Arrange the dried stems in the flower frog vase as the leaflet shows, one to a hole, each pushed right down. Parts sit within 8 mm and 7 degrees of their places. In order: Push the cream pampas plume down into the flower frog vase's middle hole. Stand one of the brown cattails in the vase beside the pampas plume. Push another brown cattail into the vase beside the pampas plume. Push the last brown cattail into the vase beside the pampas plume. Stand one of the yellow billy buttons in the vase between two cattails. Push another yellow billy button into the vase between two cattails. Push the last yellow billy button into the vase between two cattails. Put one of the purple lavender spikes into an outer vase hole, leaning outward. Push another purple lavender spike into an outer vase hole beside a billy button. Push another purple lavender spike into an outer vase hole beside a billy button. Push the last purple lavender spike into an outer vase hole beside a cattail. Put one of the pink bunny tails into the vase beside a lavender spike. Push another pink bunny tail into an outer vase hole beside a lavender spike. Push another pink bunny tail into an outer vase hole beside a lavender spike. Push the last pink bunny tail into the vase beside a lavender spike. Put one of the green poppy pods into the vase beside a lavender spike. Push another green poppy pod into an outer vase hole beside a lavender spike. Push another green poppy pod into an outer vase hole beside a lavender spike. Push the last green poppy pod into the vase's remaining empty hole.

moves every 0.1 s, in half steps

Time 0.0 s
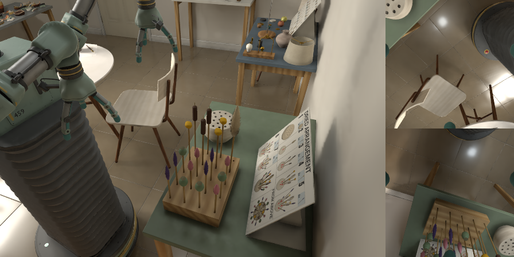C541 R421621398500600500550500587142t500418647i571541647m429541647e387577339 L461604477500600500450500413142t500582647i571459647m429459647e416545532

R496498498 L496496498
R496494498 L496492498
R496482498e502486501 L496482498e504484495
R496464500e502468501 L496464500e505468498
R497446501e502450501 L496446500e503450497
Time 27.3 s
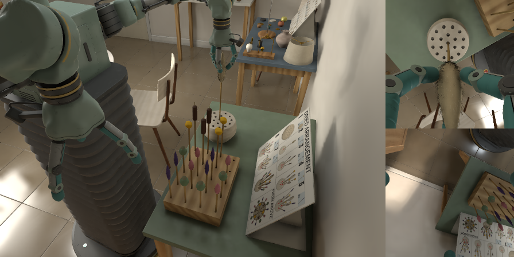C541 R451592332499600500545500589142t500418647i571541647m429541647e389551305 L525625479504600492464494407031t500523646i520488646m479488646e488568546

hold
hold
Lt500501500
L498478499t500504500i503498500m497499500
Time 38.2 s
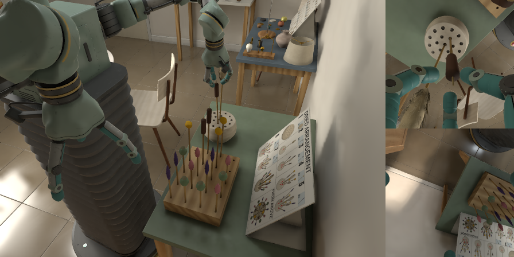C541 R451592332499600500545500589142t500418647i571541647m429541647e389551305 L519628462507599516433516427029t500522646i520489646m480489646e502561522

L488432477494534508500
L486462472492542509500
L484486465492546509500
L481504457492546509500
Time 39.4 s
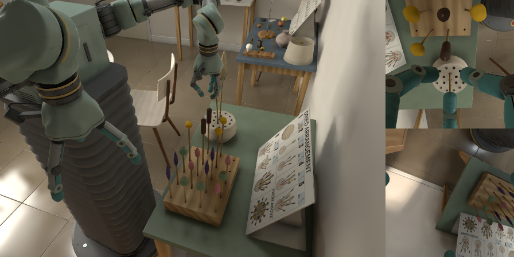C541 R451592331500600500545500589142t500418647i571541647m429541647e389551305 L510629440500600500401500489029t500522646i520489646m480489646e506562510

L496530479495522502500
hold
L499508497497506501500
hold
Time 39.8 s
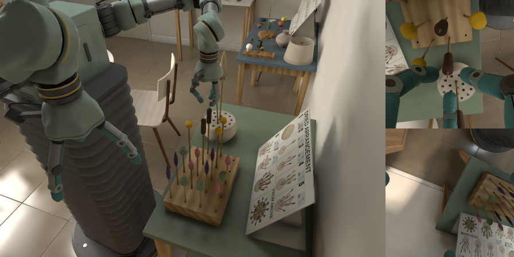C541 R451592331500600500545500589142t500418647i571541647m429541647e389551305 L510633438498600498400498499029t500522646i520489646m480489646e507565509

hold
hold
L499524502
L499554502
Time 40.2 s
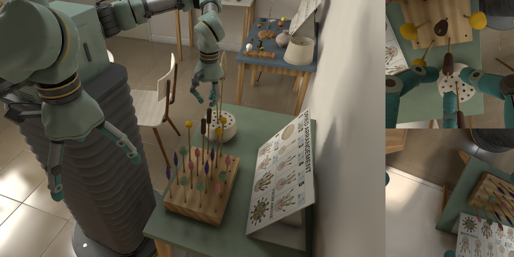C541 R451592331500600500545500589142t500418647i571541647m429541647e388551305 L510634438498600497400498499029t500522646i520489646m480489646e507565509

L500582504
L500594504500502500500t500498500i497501500m503501500
L500586504i497502499m504502499
L500570504i498501500m502501500
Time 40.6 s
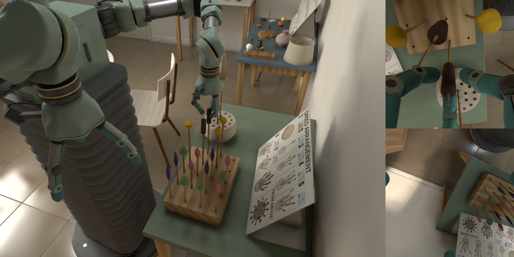C541 R451592331500600500545500589142t500418647i571541647m429541647e389551305 L511648438498600498400498499026t500521646i518489646m482490646e508574508

L500544504t500498500i496502499m504502499
Lt500494498i491505496m509505496
Lt500499500i499501500m502501500
Lt500496499i495503498m505503498
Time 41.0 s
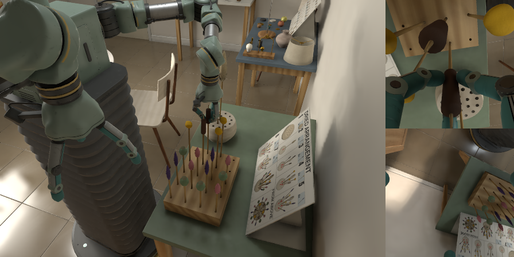C541 R451592331500600500545500589142t500418647i571541647m429541647e388551305 L511654438498600498400498500016t500517645i513492644m487493644e509577508

Lt500493497i492505496m508505496
Lt500491496i489506494m511506494
L497498501
Lt500491497i490506495m511506495
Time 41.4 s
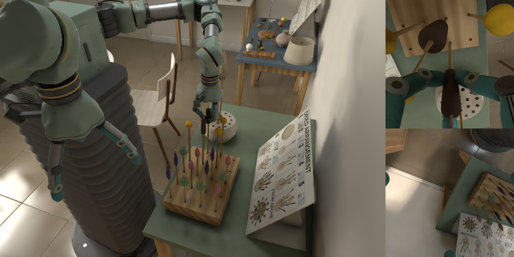C541 R451592331500600500545500589142t500418647i571541647m429541647e388551305 L511654438498600498400498500013t500516645i512493644m488493644e508577508

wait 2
Lt500492496m511506494
hold
L497480501
L496448500
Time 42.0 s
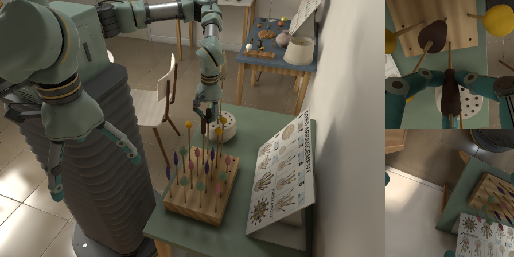C541 R451592331499600500545500589142t500418647i571541647m429541647e389551305 L511653438498600498400498500013t500516645i512493645m488493645e508577508

L494418499
L494402499499500497500
L500408504500494500500
L516424513500484504500
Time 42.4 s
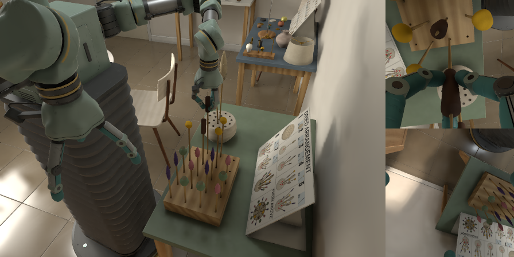C541 R451592331500600500545500589142t500418647i571541647m429541647e389551305 L510639438499600497400499498013t500516645i512493645m489493645e508569509

L539438532499470508500
L562446553499460513500
L579450569499454513500
L585454580501452513500
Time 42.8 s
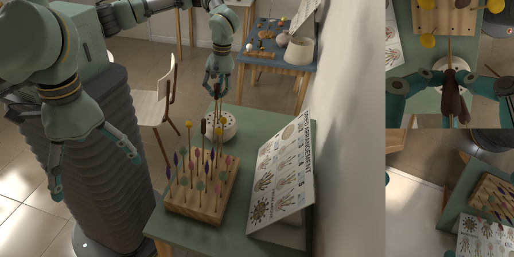C541 R451592331500600500545500589142t500418647i571541647m429541647e389551304 L520630446493600496403492477013t500516645i512493645m489493645e505565515

L584460584503452514500
L579466584503450512500
L573474583506450511500
L566482585509450510500
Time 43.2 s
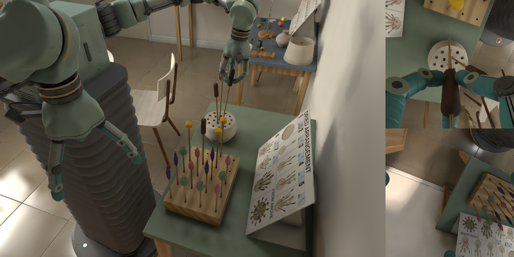C541 R451592332500600500545500589142t500418647i571541647m429541647e389551304 L533625459487599495414486451013t500516645i512493645m489493645e503564521

L557496590509452508500
L551508595510452507500
L540518595511458505500
L529524586509468504500
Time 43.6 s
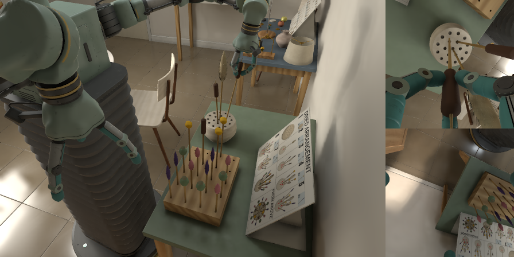C541 R451592332499600500545500589142t500418647i571541647m429541647e388551305 L542627474483599496430486430013t500516645i512493645m489493645e501564526

L516522564506480502500
L508514538504490500500
L502504516
hold
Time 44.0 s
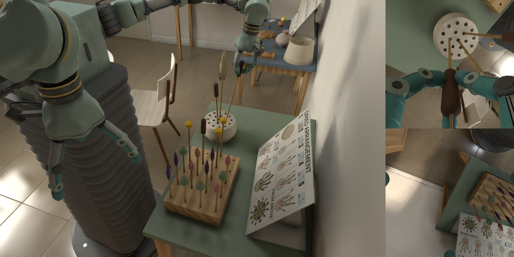C541 R451592332499600500545500589142t500418647i571541647m429541647e388551305 L543629481483599498435487426013t500516645i512493645m489493645e500566529

hold
hold
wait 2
L493502501
L488508503
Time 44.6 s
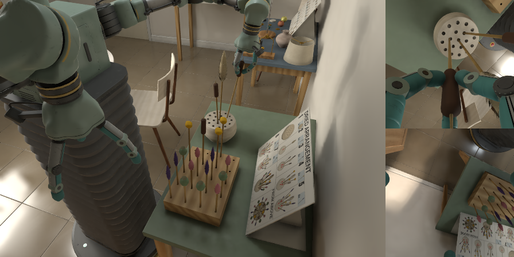C541 R451592332499600500545500589142t500418647i571541647m429541647e389551305 L543629481483599498434487426013t500516645i512493645m489493645e500566529

L487516505
L490520504
L490530504
L490542502
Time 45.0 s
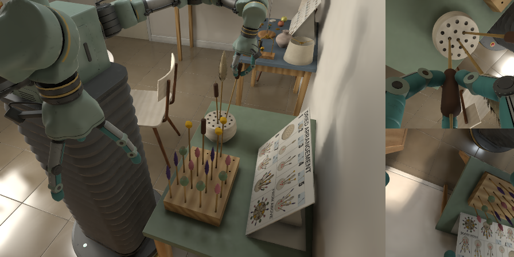C541 R451592332499600500545500589142t500418647i571541647m429541647e389551305 L542633481483599498434487426013t500516645i512493645m489493645e499568530

L488550502
L489552500
L489538500
hold
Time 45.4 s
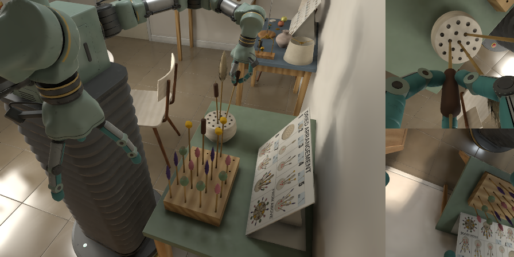C541 R451592332499600500545500589142t500418647i571541647m429541647e389551305 L541641481483599498434487426013t500516645i512493645m489493645e499572531

hold
hold
hold
hold
Lt500496498i495503497m505503497
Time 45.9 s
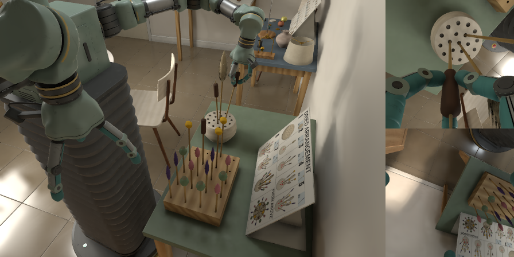C541 R451592332500600500545500589142t500418647i571541647m429541647e389551305 L540642481483599498435487425013t500516645i512493644m489493645e499572531

Lt500500501i499500500m501500500
L499486502t500501500i501499500m499499500
L506456502t500503500i502499500m498499500
L512424503t500503499i503498500m497498500
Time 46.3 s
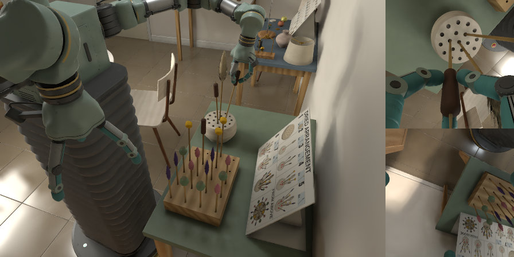C541 R451592332499600500545500589142t500418647i571541647m429541647e389551305 L541639482483599498435487426017t500518645i514492645m487492645e499571531

L516398503
L512398498498502499500t500502500i503499500m496498500
L505416489498508499500t500502501i503499501m496498501
L492442464497518497500t500502501i503499501
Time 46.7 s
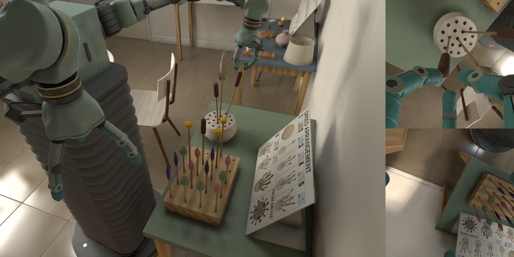C541 R451592332500600500545500589142t500418647i571541647m429541647e389551305 L543624481484599497433487427024t500521646i517490645m483490645e499564529

L476464429495528496500t500502501m497499501
L460480400496534494500i502499501m498499501
L445490383496536494500
L437500377496536494500i501499501
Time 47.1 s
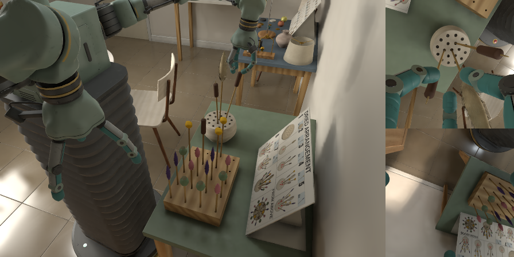C541 R451592332499600500545500589142t500418647i571541647m429541647e389551305 L538621466486599498420488441028t500522646i519489646m481489646e501561524

L430506379494534493500
L424514383494534493500t500501500e522498438
L420518387492534492500e522506438
L416524392492534492500e521508435
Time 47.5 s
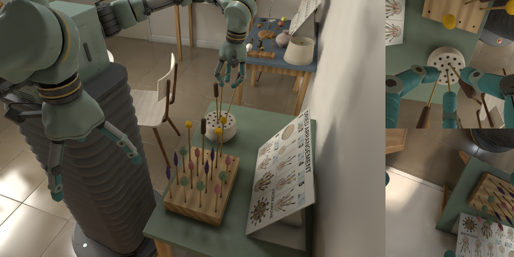C541 R451592331499600500545500589142t500418647i571541647m429541647e389551305 L526624446490599498410490458029t500523646i520489647m481489646e505561514

L411526397492534492500
L408530404491532490500
L406534410490530487500
L416534423489526489500
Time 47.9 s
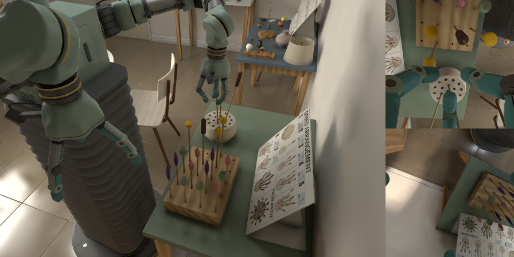C541 R451592331499600500545500589142t500418647i571541647m429541647e389551305 L512629430496600495403494475029t500523646i520489647m481489646e508563505

L428534439492520492500
L450526459495512496500
L470516479
hold
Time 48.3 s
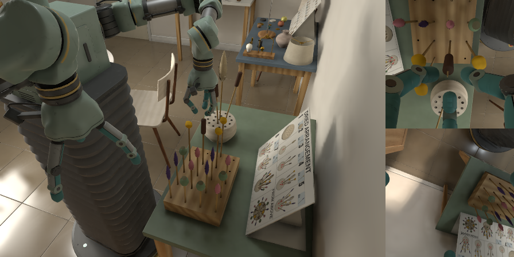C541 R451592331500600500545500589142t500418647i571541647m429541647e389551305 L505633423498600493402497482029t500523646i520489647m481489646e509566498

L496500500498500499500
hold
hold
L502516505
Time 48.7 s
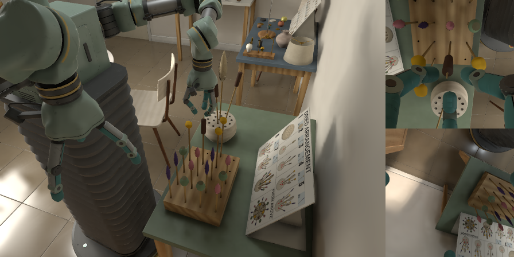C541 R451592331500600500545500589142t500418647i571541647m429541647e389551305 L505633423498600492402497481029t500523646i520489647m481489646e509566498

L506540507501502498500
L506572507
L505594504t500497500i498501500m502501500
L501596503t500498499i496502498m504502498
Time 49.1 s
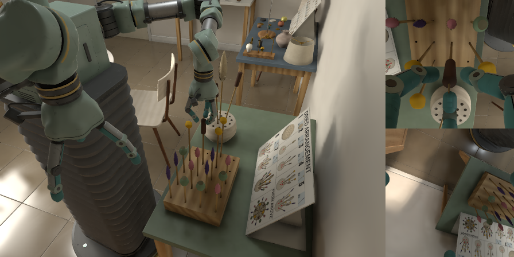C541 R451592331500600500545500589142t500418647i571541647m429541647e389551305 L506645424499600493402497482027t500522646i519489647m481489646e510572498

L499584502t500498500i498501500m502501500
L497552503t500498499i496502498m504502498
L497526503t500494498i492505497m508505497
Lt500500501i499501500m501500500
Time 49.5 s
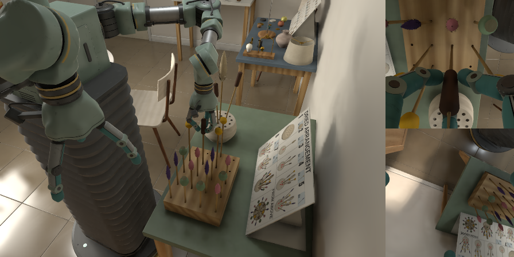C541 R451592331499600500545500589142t500418647i571541647m429541647e389551305 L506654424499600493402498482016t500518645i513492644m487492644e510578497

Lt500497500i496502499m503502499
Lt500501501i501499501m498499501
Lt500495498i494503498m505503498
Lt500491496i489506495m511506495
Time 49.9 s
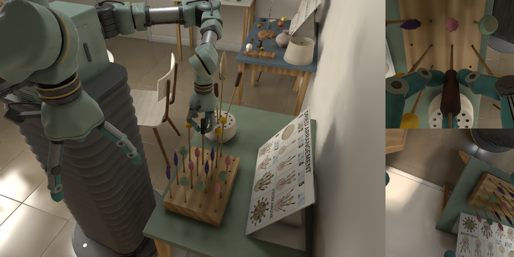C541 R451592331500600500545500589142t500418647i571541647m429541647e388551305 L506654424499600493402498482015t500517645i512493645m487493644e510579497

Li488507494m512507494
Lt500491496
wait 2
L496466500
L494434499
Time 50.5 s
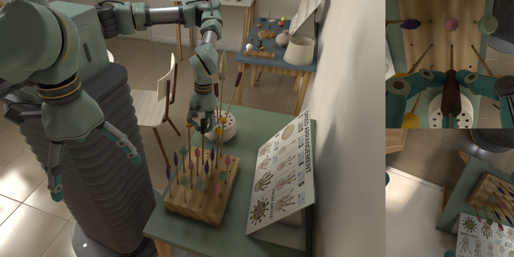C541 R451592331500600500545500589142t500418647i571541647m429541647e389551305 L506653424499600493402497482013t500517645i511493644m488493644e510578497

L492408499
L490404502500498500500
L489418515497494501500
L491436537494488499500
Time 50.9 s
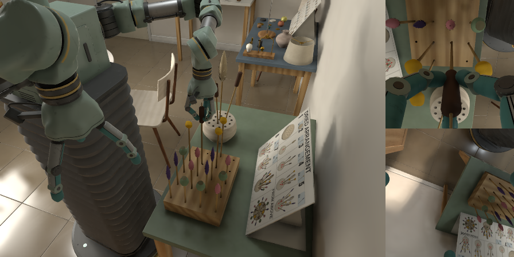C541 R451592331500600500545500589142t500418647i571541647m429541647e389551305 L505639424499600492402497481013t500516645i511493644m488493644e510570498

L491450572492482499500
L490458605488478497500
L491460629488476497500
L488464641487476499500
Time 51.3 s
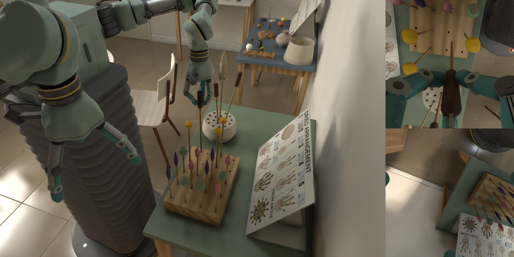C541 R451592331500600500545500589142t500418647i571541647m429541647e388551305 L503632437501599487404497471013t500516645i511493644m488493644e505568516

L488466645487476499500
L486470644487474499500
L489472643490474498500
L492476642490474498500
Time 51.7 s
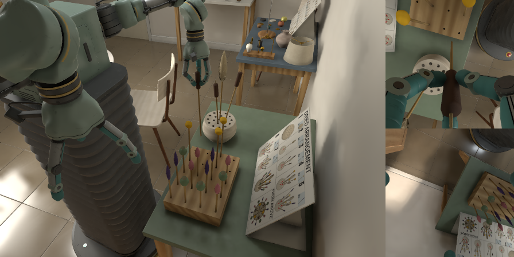C541 R451592332500600500545500589142t500418647i571541647m429541647e389551305 L502627461505598480409496458013t500516645i511493644m488493644e491570542

L501482642493472497500
L511490637495472496500
L530504624498472495500
L548516607500476496500
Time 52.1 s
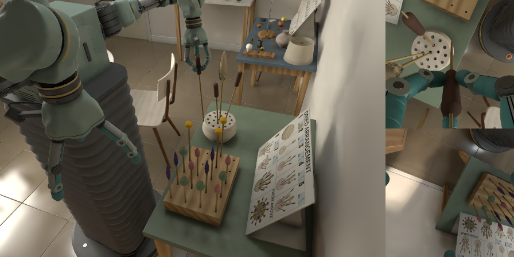C541 R451592332500600500545500589142t500418647i571541647m429541647e389551305 L504625483510597477417495445013t500516645i511493644m488493644e472576561

L557522581502482496500
L554524558
L536516533502494496500
hold
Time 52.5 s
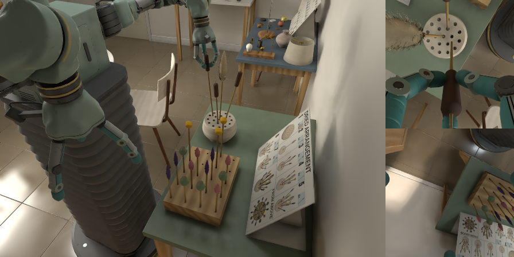C541 R451592332499600500545500589142t500418647i571541647m429541647e389551305 L513629494513597478421497438013t500516645i511493644m488493644e466579565

hold
hold
hold
Li490507494
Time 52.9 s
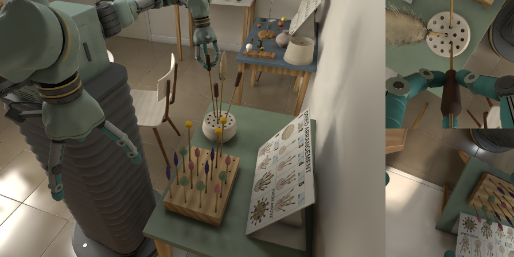C541 R451592332499600500545500589142t500418647i571541647m429541647e389551305 L513630495514597478422498438013t500516645i511493644m488493644e466579566

L498498499
hold
L499498497
hold
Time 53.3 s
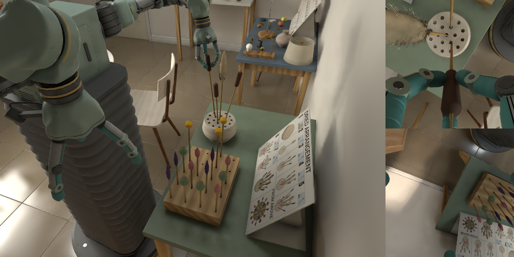C541 R451592332499600500545500589142t500418647i571541647m429541647e389551305 L513630494514597478422498438012t500517645i511494644m488493644e466579566

hold
hold
L501502503
L502510505
L503516503
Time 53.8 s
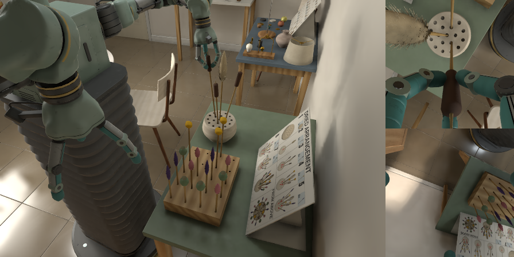C541 R451592332499600500545500589142t500418647i571541647m429541647e389551305 L514630495514597478422498438012t500517645i511494644m488493644e466579566

L502520496
L503528488
L503538482
L503548482
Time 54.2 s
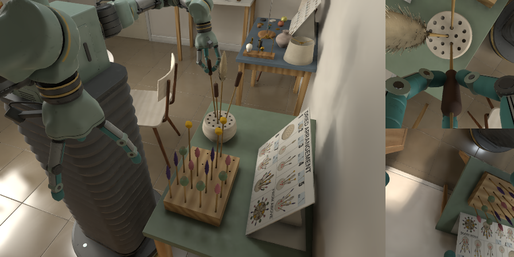C541 R451592332499600500545500589142t500418647i571541647m429541647e389551305 L515635493514597478422498438012t500517645i511494644m488493644e467580565

L504550486
L501538492
hold
hold
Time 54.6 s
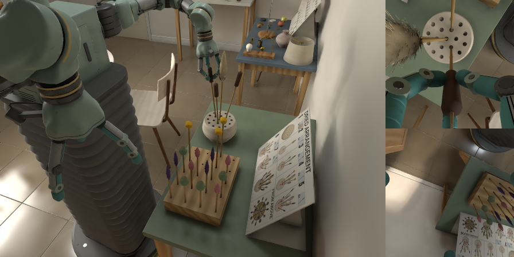C541 R451592332499600500545500589142t500418647i571541647m429541647e389551305 L516642492514597478422498438012t500517645i511494644m489493644e469580564

Lm509507495
hold
hold
Lt500496498i495503497m505503497
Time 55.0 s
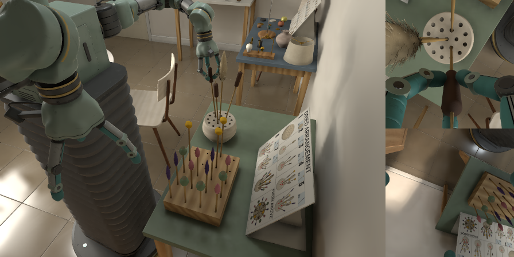C541 R451592332500600500545500589142t500418647i571541647m429541647e389551305 L516642492515597478422498438012t500517645i511494644m488494644e469580564

L497500501t500499500i500500501m501500500
L495482502t500501500i501499500m499499500
L492448508t500503500i502499500m498498500
L488416512i502499500m497499500
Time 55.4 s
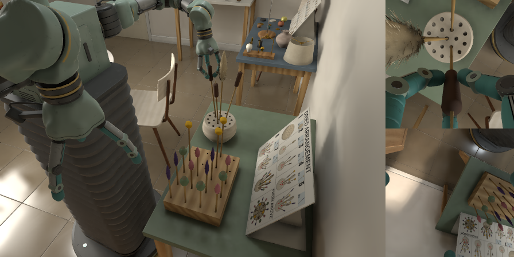C541 R451592332499600500545500589142t500418647i571541647m429541647e389551305 L515638492514597478422498438017t500519646i513493645m487492644e469580564

L487394516i502499500m498499500
L480400511502502501500t500506500i507496500m493496501
L472422503504506502500t500506501i508495501m493496502
L458450482508512501500t500506501i508495501m493496502
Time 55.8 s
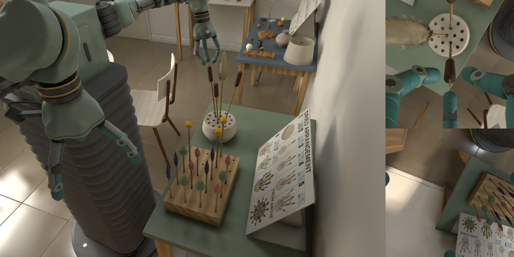C541 R451592332500600500545500589142t500418647i571541647m429541647e389551305 L512624494514597479421498439030t500525646i520489645m480489645e467578565

L442474453511518500500
L437492419515522500500i503498501m497498501e567466450
L443504389515526500500
L461512366514526502500
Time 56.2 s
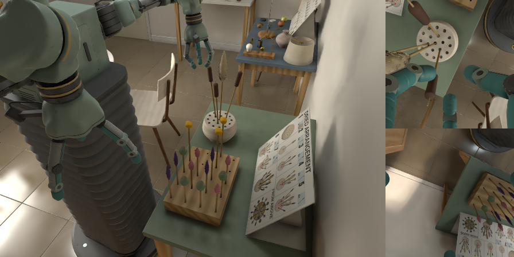C541 R451592332499600500545500589142t500418647i571541647m429541647e389551305 L503622481512598485414503449037t500527646i523486646m477487647e476574559

L481520355514526504500
L503526351510526507500
L521532354508526508500
L537540362507524509500
